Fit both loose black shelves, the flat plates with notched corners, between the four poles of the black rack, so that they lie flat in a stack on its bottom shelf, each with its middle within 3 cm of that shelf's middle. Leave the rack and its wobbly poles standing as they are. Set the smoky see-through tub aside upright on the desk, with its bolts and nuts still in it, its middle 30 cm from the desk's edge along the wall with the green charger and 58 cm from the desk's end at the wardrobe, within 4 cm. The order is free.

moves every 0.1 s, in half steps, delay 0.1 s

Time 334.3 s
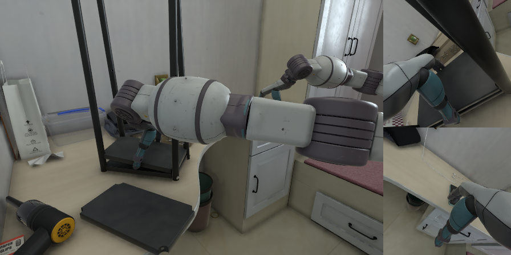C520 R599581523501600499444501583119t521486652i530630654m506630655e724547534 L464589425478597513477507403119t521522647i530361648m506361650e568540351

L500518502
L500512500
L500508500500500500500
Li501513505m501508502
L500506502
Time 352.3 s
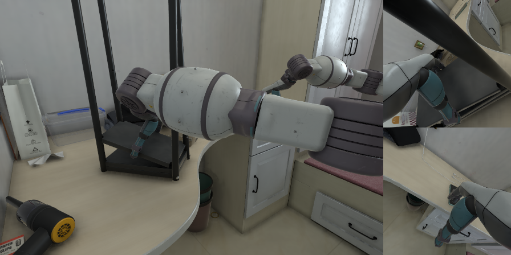C520 R599581523501600499444501583119t521486652i530630654m506630655e724547534 L464579425467593518475509404119t522523646i530362648m506362649e570537340

L499522502494500483500t497488503
L497522503496500483500i499514504
L497522503496500485500e485522564
Re500498500 L499522502495500487500t497487503m500506501e488524551
L499524502i500514505
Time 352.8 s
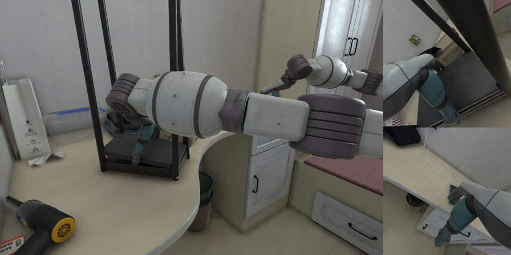C520 R599581523501600499444501583119t521486652i530630654m506630655e724547534 L464585425482597513477508403119t522523646i530362648m506362649e567539356

L499514502t497486504i500515505
L502508500500502500500
hold
hold
Lt499487503
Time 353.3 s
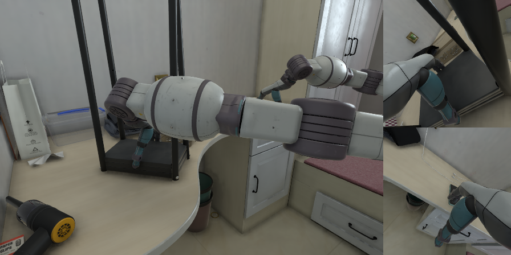C520 R599581523501600499444501583119t521486652i530630654m506630655e724546534 L464587425484598511477507403119t521523646i530362648m506362649e566542360

Lt499493502i500507503m500503501
Lt500501500i500501500m500501500
Li500500499m500500499
L500500500t500501499i500500499m500499499e499512494
L501488496t499500499i500499500m500499499
L501468489t498501499i500499500m500498499
L500458469t500505497i500495496m500495496
